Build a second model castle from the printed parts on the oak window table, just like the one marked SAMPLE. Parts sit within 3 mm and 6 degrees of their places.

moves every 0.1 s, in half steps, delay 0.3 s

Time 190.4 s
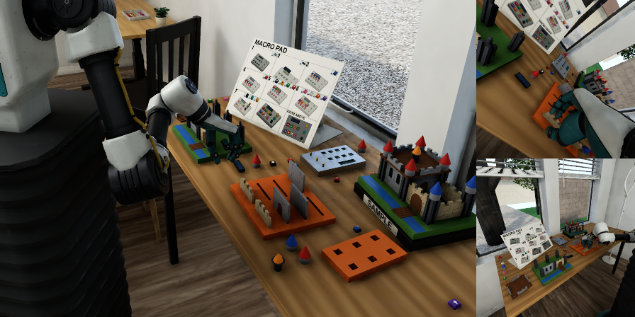C530 R493651517508598481591501542023t515528625i524566625m506566625r490540566l478539560e448616436

hold
R485502506
hold
hold
hold
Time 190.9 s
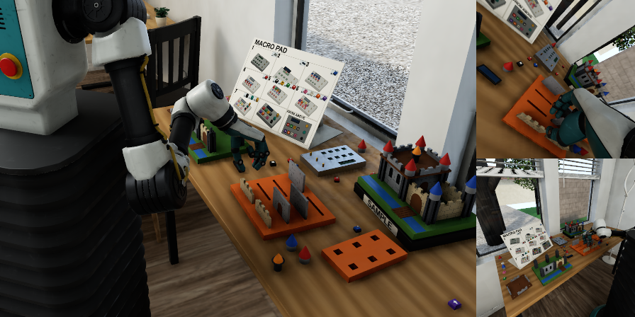C530 R506650509507598481594501535023t515528625i524566625m506566625r490540566l478539560e453617432

hold
hold
hold
hold
hold
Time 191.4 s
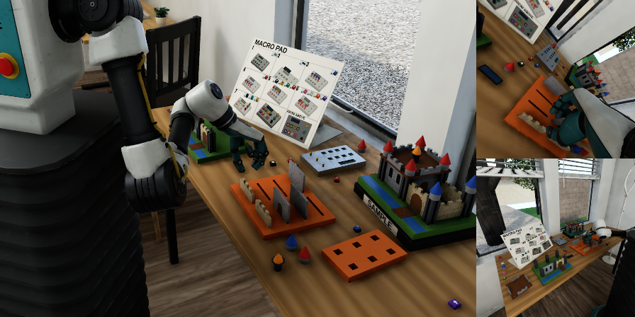C530 R506650509507598480594501535023t515528625i524566625m506566625r490540566l478539560e454616432

R494512501
R493522500
R492526501
R492522501501500498500
R493514502
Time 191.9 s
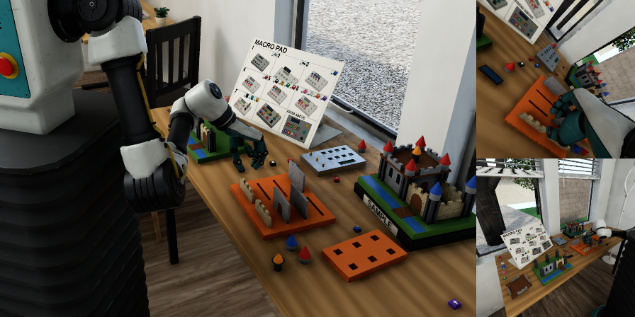C530 R506651509507598480594501535023t515528625i524566625m506566625r490540566l478539560e454616432

hold
hold
hold
hold
hold
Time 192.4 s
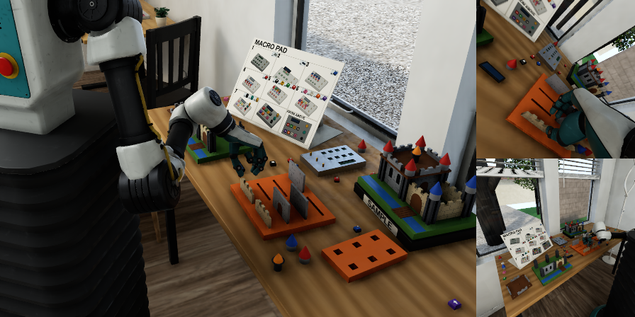C530 R506655509507598481594500535023t515528625i524566625m506566625r490540566l478539560e451617432

R493504502
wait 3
R493520502498500499500
R493536502
R493546502
R493546502
R494540501
